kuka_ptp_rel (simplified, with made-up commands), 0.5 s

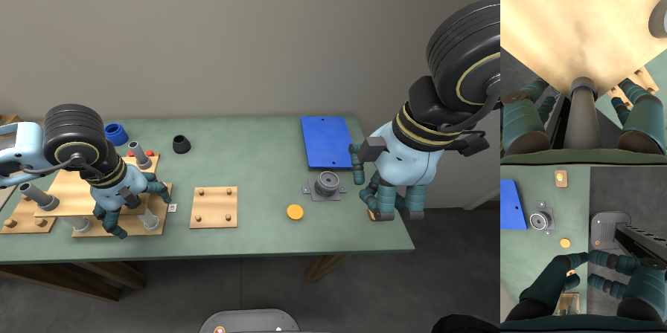R joints 125 67 -100 139 -64 95 72, 298 -201 241, 0 0 -100, -100 0 0, 0, tips 1 1 132, 19 13 105, -19 13 106, -19 -13 106. L joints 90 70 -93 135 -93 88 21, 345 218 119, 1 1 -100, 71 -71 0, 90, tips 19 53 131, 19 -53 131, -19 -53 131, -19 53 131. Torso joints 705. Base. Camera 122 -6 557, 60 -2 -80, -4 -100 0

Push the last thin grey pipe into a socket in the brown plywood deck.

R: PTP_REL {A1 0.23, A2 0.82, A3 0.14, A4 0.79, A5 0.10, A6 0.11, A7 0.07}
L: PTP_REL {A1 8.00, A2 -0.58, A3 8.60, A4 -0.25, A5 13.07, A6 9.57, A7 0.77}
L: GRIP(90.2)
